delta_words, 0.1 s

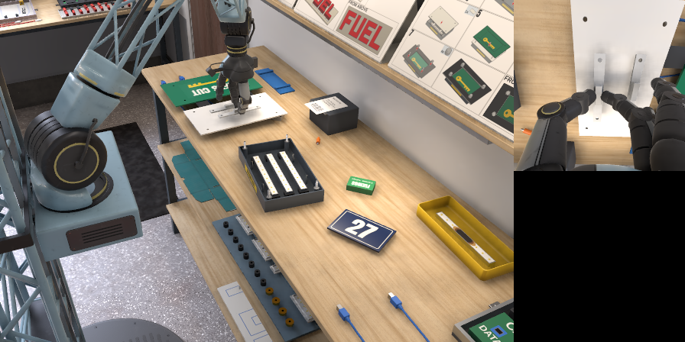R -70 801 1510, 0 100 0, -42 0 91, 7, tips 0 -18 175, 30 97 176, 0 12 177, -30 96 176. Camera 869, -1 57 82, 100 2 0

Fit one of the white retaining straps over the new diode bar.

R right 3 up 24 near 10 cw 1 close 7t500509497i500499501m500486494r500499500
